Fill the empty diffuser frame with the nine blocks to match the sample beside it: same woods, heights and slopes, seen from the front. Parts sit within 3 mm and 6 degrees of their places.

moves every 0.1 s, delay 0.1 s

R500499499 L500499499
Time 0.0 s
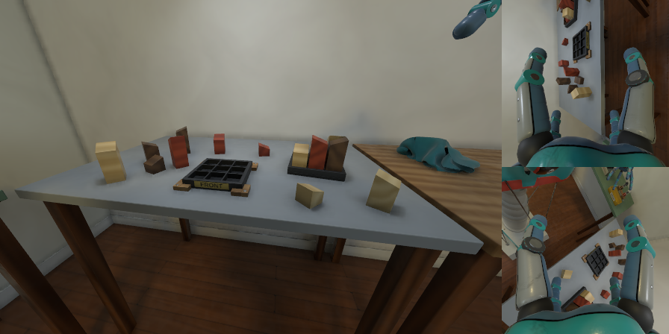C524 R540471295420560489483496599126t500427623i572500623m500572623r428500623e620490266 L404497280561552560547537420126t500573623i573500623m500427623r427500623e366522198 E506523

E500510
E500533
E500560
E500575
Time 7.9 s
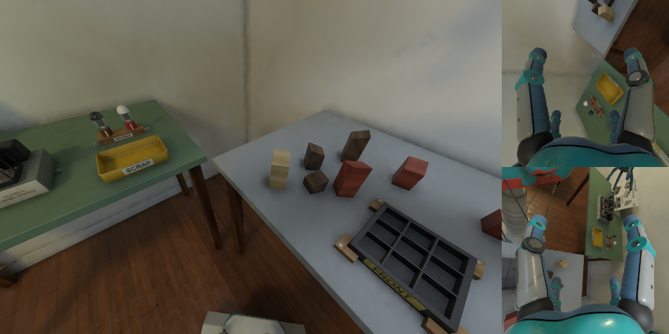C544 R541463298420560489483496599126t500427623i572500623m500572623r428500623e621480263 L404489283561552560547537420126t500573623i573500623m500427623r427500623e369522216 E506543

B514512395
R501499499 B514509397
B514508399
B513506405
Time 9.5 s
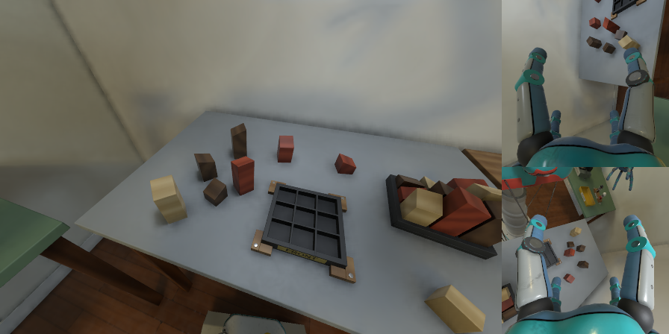C543 R540463298420560489483496599126t500427623i572500623m500572623r428500623e620480266 L404489282561552560547537420126t500573623i573500623m500427623r427500623e370522212 E506543

hold
B500500500 E498501
E483506
E455517
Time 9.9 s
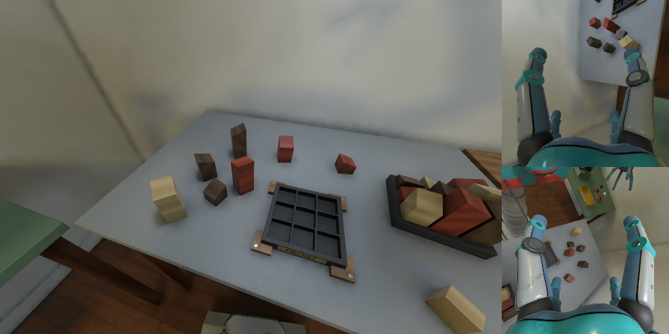C544 R540463298421560489483496598126t500427623i572500623m500572623r428500623e620480267 L403489282561552560547537420126t500573623i573500623m500427623r427500623e370522211 E506543

E424530
E405538
E405537
E428528
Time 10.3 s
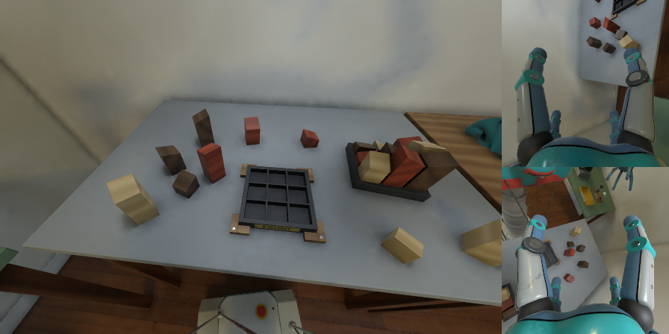C549 R521460307426560469459496591126t500427623i572500623m500572623r428500623e606478297 L392487258544552574566537435126t500573623i573500623m500427623r427500623e377520180 E492549

hold
hold
hold
hold
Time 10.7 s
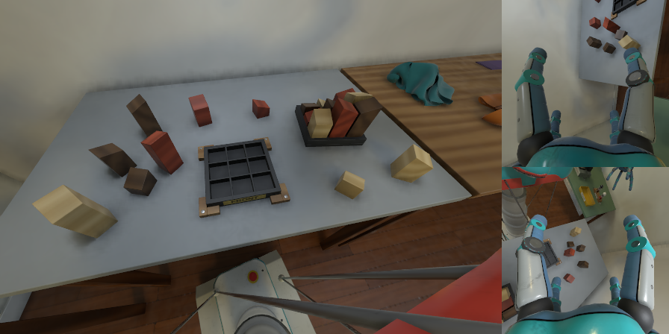C555 R500458312436560452438496578126t500427623i572500623m500572623r428500623e585475322 L388485232524552582580537453126t500573623i573500623m500427623r427500623e392518154 E477554

hold
hold
hold
Ri502500499r498500499
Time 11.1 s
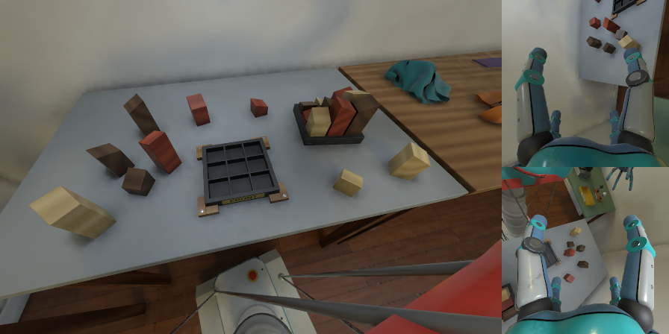C555 R500458312436560452438496578126t500427623i572500623m500572623r428500623e585475322 L388485232524552582580537453126t500573623i573500623m500427623r427500623e393518153 E477554

Ri508500496r492500496
Ri516500491r484500491
Ri516500491r484500491
Ri515500490r485500490
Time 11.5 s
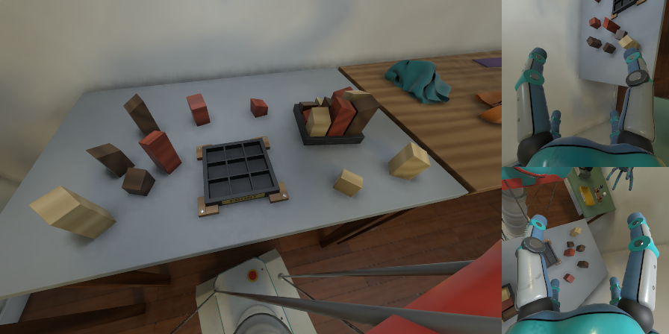C555 R500458312436560452438496578126t500427623i580500620m500572623r420500620e585475322 L388485232524552582580537453126t500573623i573500623m500427623r427500623e393518153 E477554

Ri511500492r489500492
hold
hold
hold
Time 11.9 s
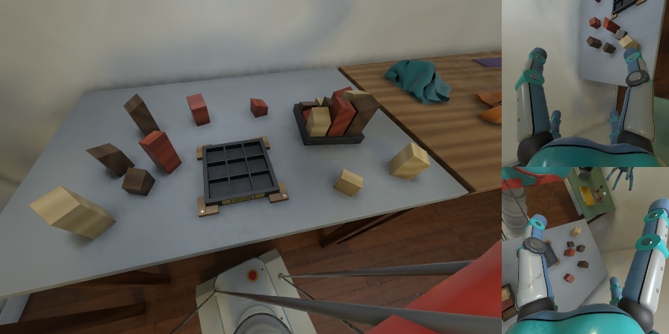C555 R500458312436560452438496578126t500427623i596500609m500572623r404500609e585475322 L388485232524552582580537453126t500573623i573500623m500427623r427500623e393518153 E477554

R502502505505498501500t500508500m500492500
R504506512510495502500t500512500m500488500
R506509518515493503500t500511500m500489500
R507511522519491504500t500509499m500490499
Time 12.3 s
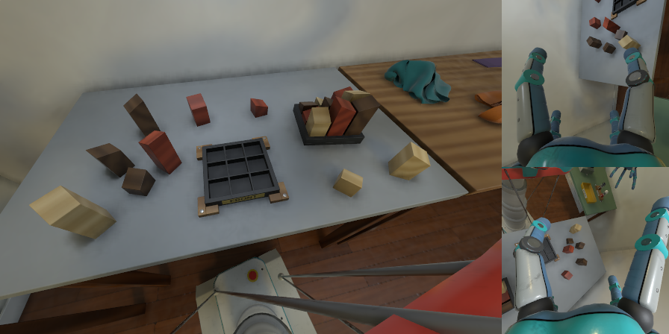C555 R501460315437563455434487574112t500437624i597500608m500563624r403500608e585476322 L388485232524552582580537453126t500573623i573500623m500427623r427500623e393518153 E477554

R508514527523489504500t500506500m500490500
R508515529524487503500t500505500m500489500
R509516530525486502500t500505500m500488500
R509516530525486502500t500507500m500489500
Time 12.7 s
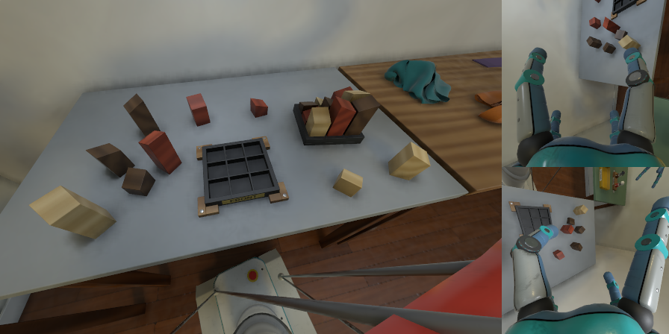C555 R504467328440573467424462553092t500445623i597500608m500551623r403500608e585476322 L388485232524552582580537453126t500573623i573500623m500427623r427500623e393518153 E477554

R509516530525485501500t500508500m500489500
R509515530524485500500t500508500m500489500
R509515530524484499500t500508500m500495500
R509516530524484498500t500507500m500495500
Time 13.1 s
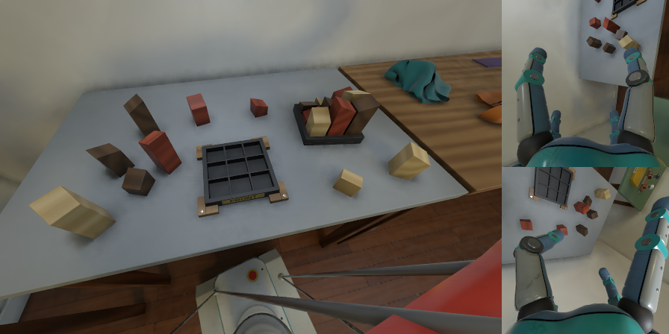C555 R508475341445581482417448518070t500454623i597500608m500538624r403500608e586476322 L388485232524552582580537453126t500573623i573500623m500427623r427500623e393518153 E477554

R509516530524483498500t500507500m500499500
R509516530523483497500t500507499i499500501m500486497r501500501
R509516530523483496500t500503500i499500500m500499500r501500500
R509516530523483495500t500506499m500492498
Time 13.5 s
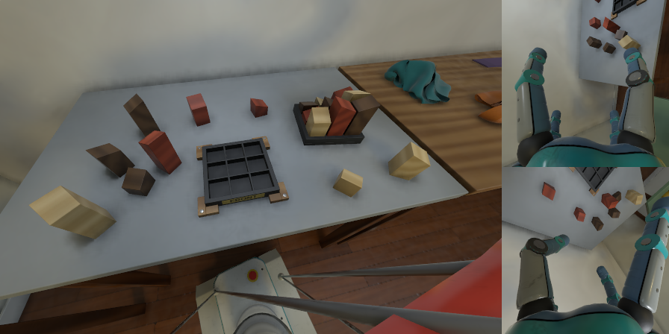C555 R512482355451587498415452479054t500463623i596500609m500531622r404500609e588476322 L388485232524552582580537453126t500573623i573500623m500427623r427500623e393518153 E477554

R509516530522482494500t500502500i501500499m500505501r499500499
R509516530522482493500i502500498r498500498
R509516530522482492500i502500498r498500498
R509516530521482491500i503500497r497500497
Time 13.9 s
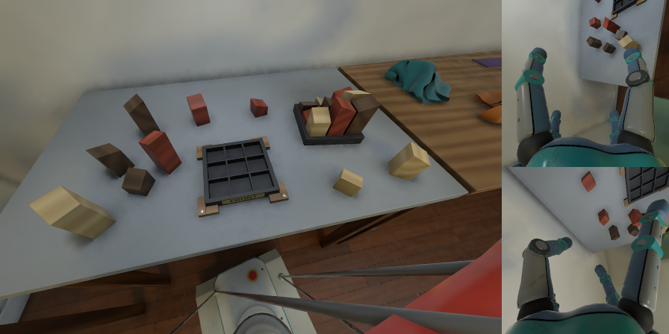C555 R516490369458589515422472444054t500466623i594500611m500533623r406500611e589476321 L388485232524552582580537453126t500573623i573500623m500427623r427500623e393518153 E477554

R509517530520483491500i502500498r498500498
R509517530520483490500
R509516530520482488500
R509516530520482488500i502500498r498500498
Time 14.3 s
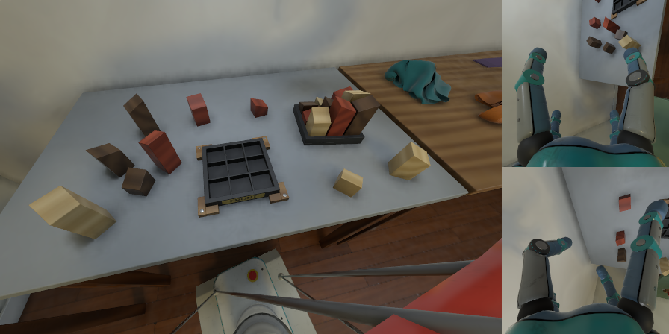C555 R520498382465588531438503421055t500466623i593500612m500534623r407500612e589477321 L388485232524552582580537453126t500573623i573500623m500427623r427500623e393518153 E477554

R508516529519483487500
R509517529519483486500i502500498r498500498
R509516530518483485500i502500498r496500496
R509517530517484484500i502500498
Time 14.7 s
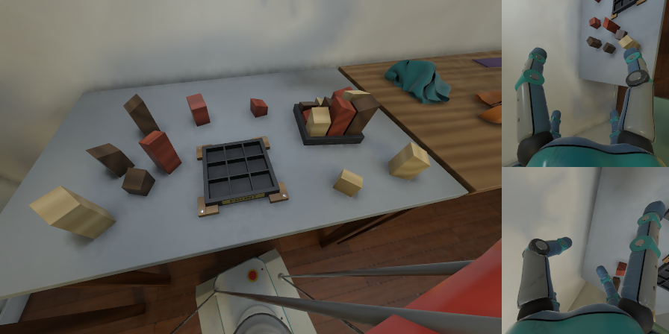C555 R524504394471585545461533414055t500466623i592500613m500535623r408500612e588478321 L388485232524552582580537453126t500573623i573500623m500427623r427500623e393518153 E477554

R508516530517485484500
R509516530517485483500
R509515527516486484500
R507513524513488485500
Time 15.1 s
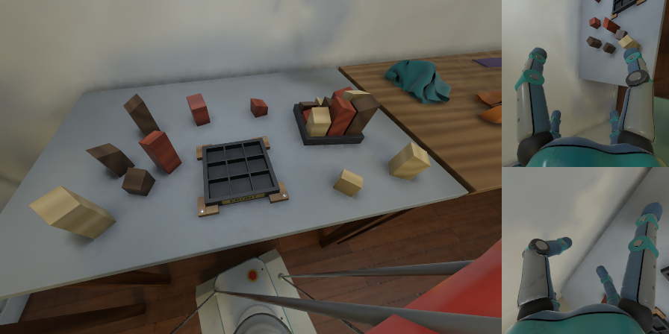C555 R528512408479578559492559420055t500466623i590500614m500535623r408500612e585479322 L388485232524552582580537453126t500573623i573500623m500427623r427500623e393518153 E477554

R506510519510491488500
R504507515508493490500
R503504510506496493500
R502502505504498496500
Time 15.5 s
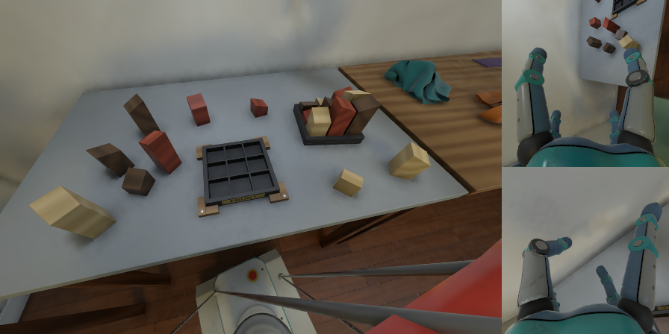C555 R530517418484571569518571432055t500466623i590500614m500535623r408500612e581480322 L388485232524552582580537453126t500573623i573500623m500427623r427500623e393518153 E477554

hold
hold
hold
hold
hold
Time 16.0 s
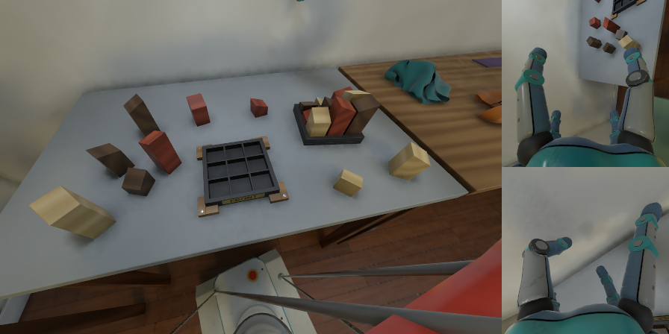C555 R531518419485569571520572433055t500466623i590500614m500535623r408500612e581480322 L388485232524552582580537453126t500573623i573500623m500427623r427500623e393518153 E477554

hold
hold
R501497499
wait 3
B496500500
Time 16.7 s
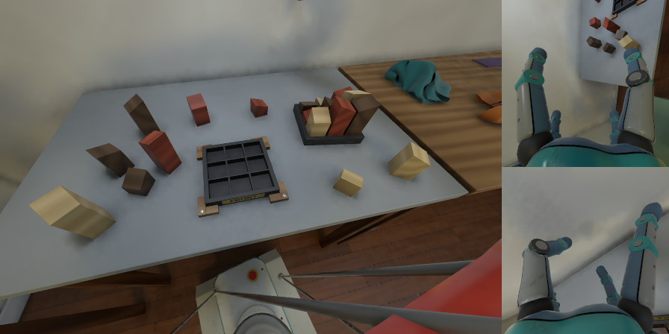C555 R531517418485569571520572433055t500466623i590500614m500535623r408500612e581480322 L388485232524552582580537453126t500573623i573500623m500427623r427500623e393518153 E477554

B483500500
B470500500
B465500498
B470500497
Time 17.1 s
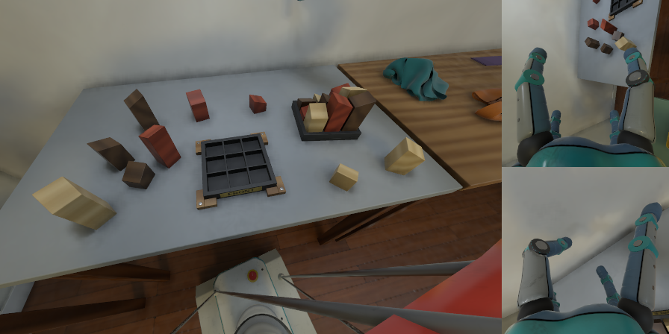C555 R531518418485570570520572433055t500466623i590500614m500535623r408500612e582480321 L388485232524552582580537453126t500573623i573500623m500427623r427500623e393518152 E477554

B483501497
hold
hold
hold
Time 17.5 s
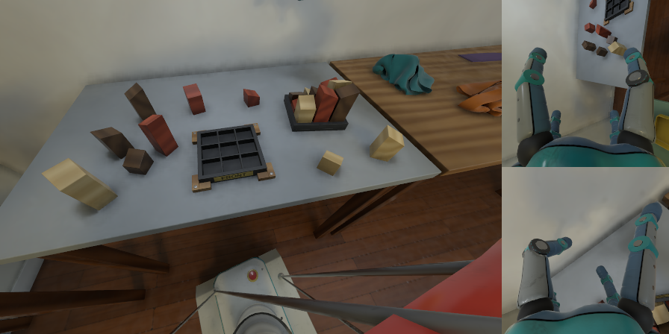C555 R531518418485569570520572433055t500466623i590500614m500535623r408500612e582480322 L388485232524552582580537453126t500573623i573500623m500427623r427500623e393518153 E477554

R501496497
hold
hold
hold
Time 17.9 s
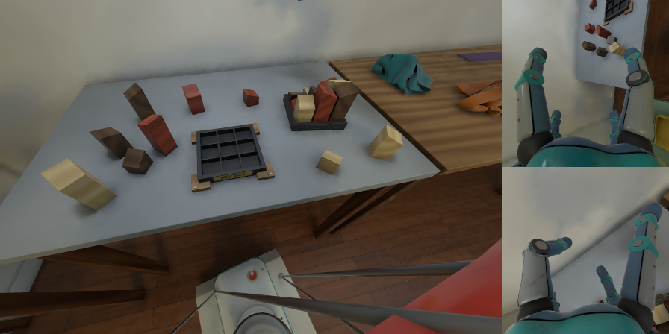C555 R531517419485569571520572433055t500466623i590500614m500535623r408500612e581480322 L388485232524552582580537453126t500573623i573500623m500427623r427500623e393518153 E477554

hold
hold
B500500500
hold
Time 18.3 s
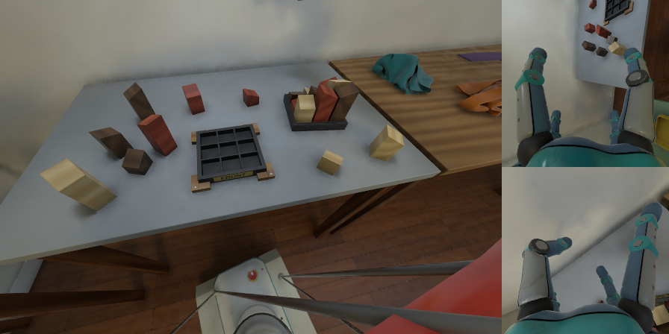C555 R531517419485569571520572434055t500466623i590500614m500535623r408500612e581480322 L388485232524552582580537453126t500573623i573500623m500427623r427500623e393518153 E477554

B502500500
B503500500
B504500500
B506500500
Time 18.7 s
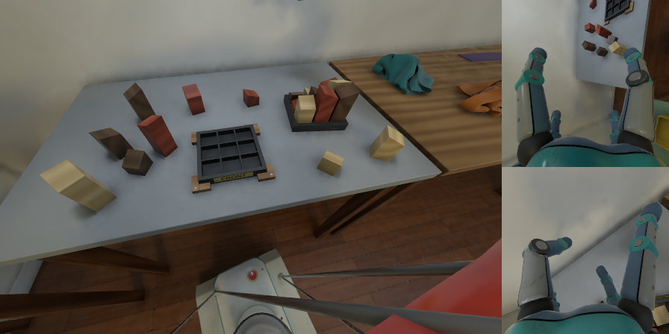C555 R531517419485569571520572433055t500466623i590500614m500535623r408500612e581480323 L388485232524552582580537453126t500573623i573500623m500427623r427500623e393518153 E477554

B507500500
B508500500
B509500500
B509500500
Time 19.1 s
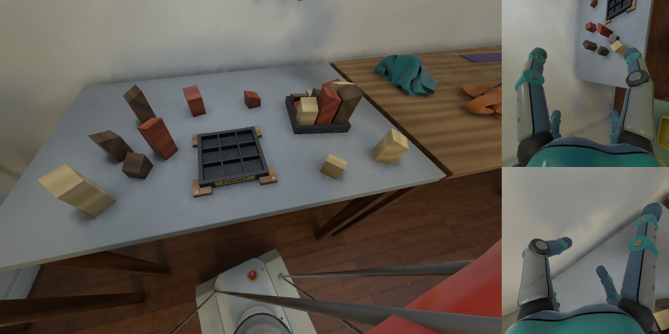C555 R531517419485569571520572433055t500466623i590500614m500535623r408500612e581480323 L388485232524552582580537453126t500573623i573500623m500427623r427500623e392518154 E477554

B510500500
B510500500
B510500500
B511500500
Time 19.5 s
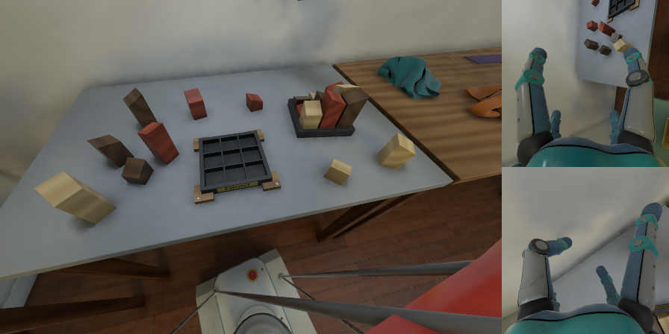C555 R531517419485569571520572433055t500466623i590500614m500535623r408500612e581480323 L388485232524552582580537453126t500573623i573500623m500427623r427500623e392518154 E477554

B511500500
B510500500
B509500500
B508500500
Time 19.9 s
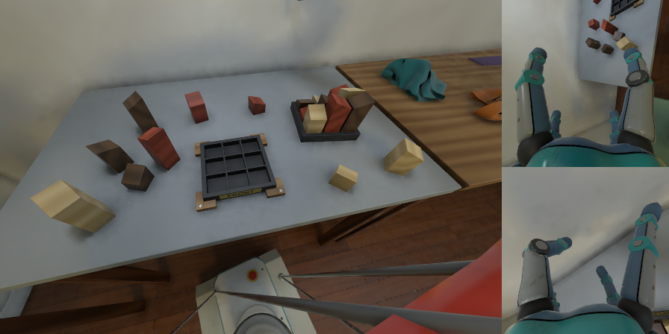C555 R531517419485569570520572433055t500466623i590500614m500535623r408500612e581480322 L388485232524552582580537453126t500573623i573500623m500427623r427500623e393518153 E477554

B507500500
B507500500
B506500500
hold
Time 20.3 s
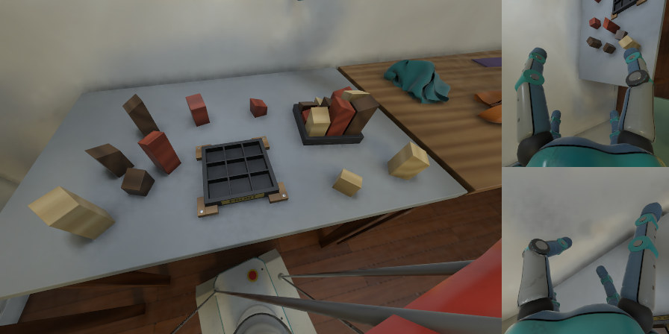C555 R531517419485569571520572433055t500466623i590500614m500535623r408500612e581480322 L388485232524552582580537453126t500573623i573500623m500427623r427500623e393518153 E477554

B502500500
hold
hold
B501500500
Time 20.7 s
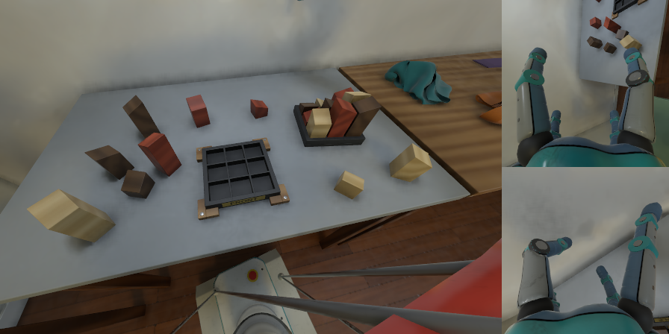C555 R531517419485569571520572433055t500466623i590500614m500535623r408500612e581480322 L388485232524552582580537453126t500573623i573500623m500427623r427500623e393518153 E477554

B503500500
B503500500
B504500500
B505500500
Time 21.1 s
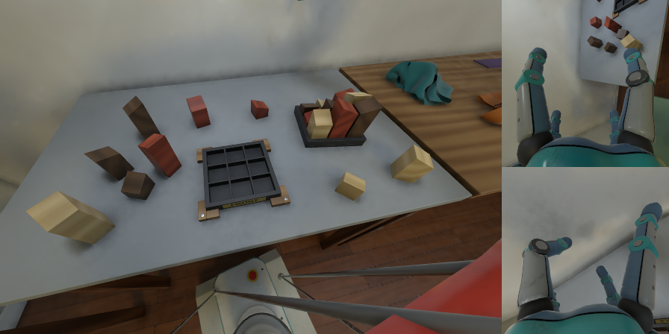C555 R531517419485569571520572433055t500466623i590500614m500535623r408500612e581480322 L388485232524552582580537453126t500573623i573500623m500427623r427500623e393518153 E477554

B505500500
B504500500
B505500500
B505500500
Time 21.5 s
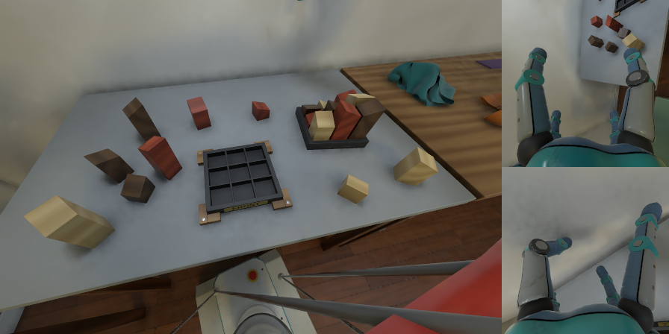C555 R531517419485569571520572433055t500466623i590500614m500535623r408500612e581480323 L388485232524552582580537453126t500573623i573500623m500427623r427500623e392518154 E477554

B504500500
hold
B502500500
hold
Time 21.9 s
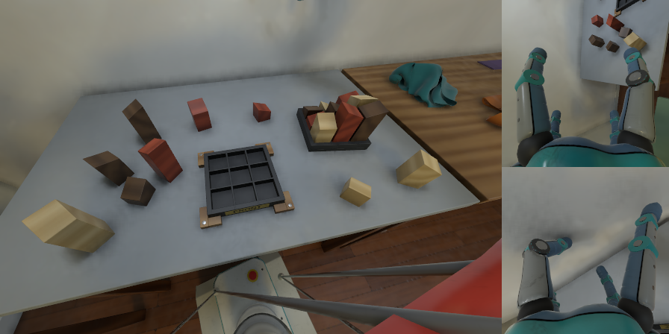C555 R531517419485569570520572433055t500466623i590500614m500535623r408500612e581480322 L388485232524552582580537453126t500573623i573500623m500427623r427500623e393518153 E477554

hold
hold
Rt500498501
hold
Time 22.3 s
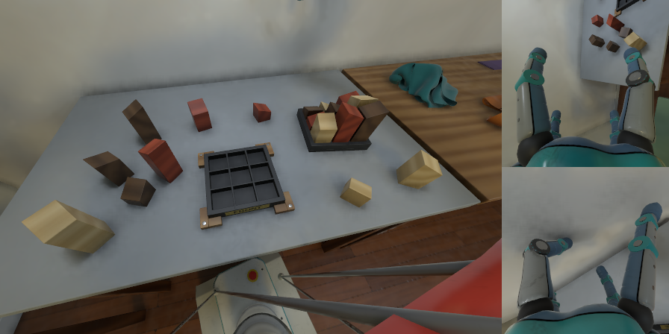C555 R531517419485569571520572434055t500466623i590500614m500535623r408500612e581480322 L388485232524552582580537453126t500573623i573500623m500427623r427500623e393518153 E477554

hold
hold
Rt500498501
Rt500497501
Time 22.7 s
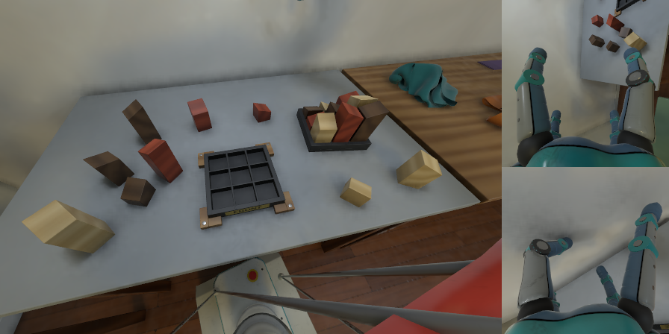C555 R531517418485569571520572434055t500466623i590500614m500535623r408500612e581480322 L388485232524552582580537453126t500573623i573500623m500427623r427500623e393518153 E477554

hold
Rt500497500
hold
Rt500497500
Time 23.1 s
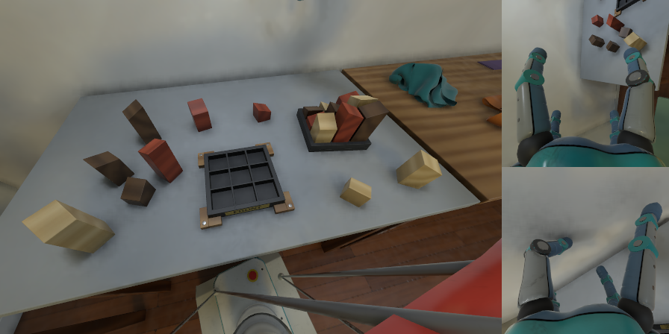C555 R531517418485569571520572434055t500466623i590500614m500535623r408500612e581480322 L388485232524552582580537453126t500573623i573500623m500427623r427500623e393518153 E477554

hold
Rt500496501
hold
hold
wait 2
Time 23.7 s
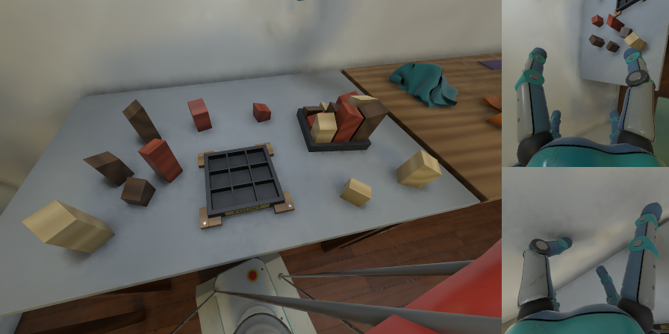C555 R531517418485569571520572433055t500466623i590500614m500535623r408500612e581480322 L388485232524552582580537453126t500573623i573500623m500427623r427500623e393518153 E477554

hold
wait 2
Rt500496501 B502500500
B504500500
Rt500495501
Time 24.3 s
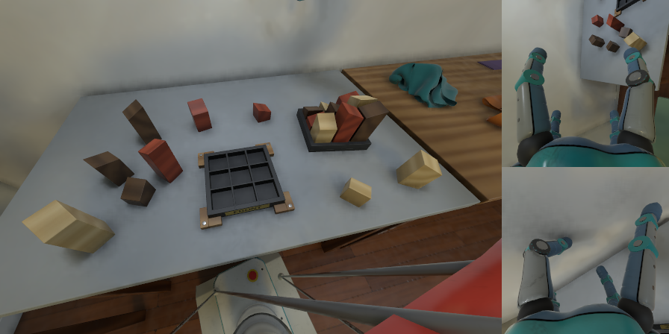C555 R531517418485569571520572434055t500466623i590500614m500535623r408500612e581480323 L388485232524552582580538453126t500573623i573500623m500427623r427500623e392518154 E477554

Rt500493501
Rt500491502
R500500501
Rt500491502
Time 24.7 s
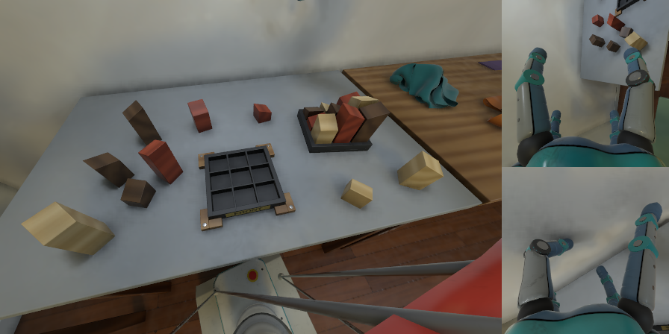C555 R531517418485569571520572434053t500468622i590500614m500535623r408500612e582480322 L388485232524552582580537453126t500573623i573500623m500427623r427500623e393518154 E477554

hold
Rt500490502
hold
Rt500489502
hold
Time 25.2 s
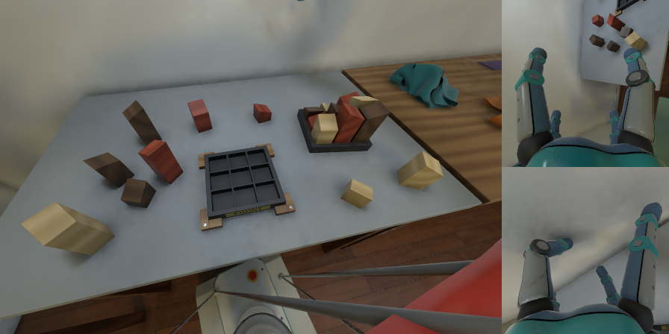C555 R531517418485569571520572434054t500467623i590500614m500535623r408500612e582480322 L388485232524552582580537453126t500573623i573500623m500427623r427500623e393518154 E477554

R500499501
Rt500489502
R500499501t500489501
Rt500489501
Rt500489501
hold
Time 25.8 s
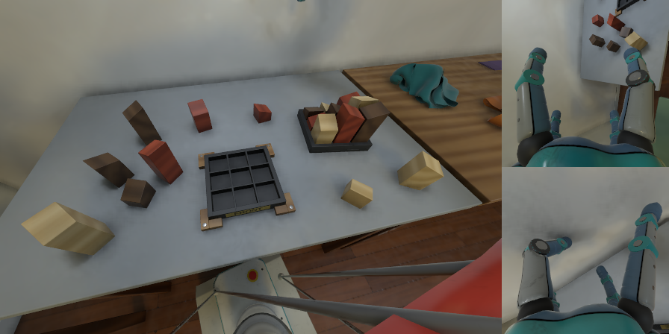C555 R531518418485569571520572433056t500465623i590500614m500535623r408500612e582480322 L388485232524552582580537453126t500573623i573500623m500427623r427500623e393518153 E477554

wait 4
R500499500t500491502
hold
Rt500492501
Rr498500498
